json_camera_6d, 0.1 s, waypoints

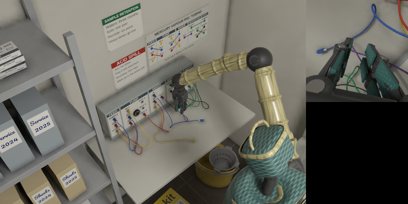R 171 40 1940, 10 68 72, -79 -39 48, 26. Base. Camera 1539, -7 -70 -71
{"arm": {"position": [0.171, 0.040, 1.940], "rotation": [-0.609, 0.617, -0.498, -0.786, -0.390, 0.479], "gripper": 0.026}, "base": [0.000, 0.000, 0.000]}

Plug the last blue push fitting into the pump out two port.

{"arm": {"position": [0.196, 0.052, 1.952], "rotation": [-0.777, 0.511, -0.368, -0.620, -0.514, 0.593], "gripper": 0.026}, "base": [0.000, 0.000, 0.000]}
